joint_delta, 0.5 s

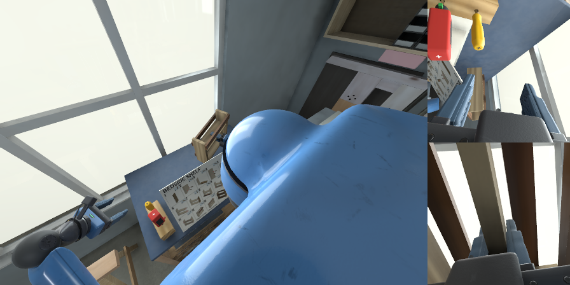R joints 68 24 52 97 -73 156, 486 -643 1072, 100 7 3, -4 13 99, 22. L joints -12 13 118 37 -102 117, 504 -8 1172, 23 -64 -73, 96 5 26, 66. Torso joints 835. Base. Head -55 47. Camera 77 -68 1761, 39 -56 -73, -82 -57 0

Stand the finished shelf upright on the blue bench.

R521435554559670528478 L502498503502499499500 B500500500 E500500
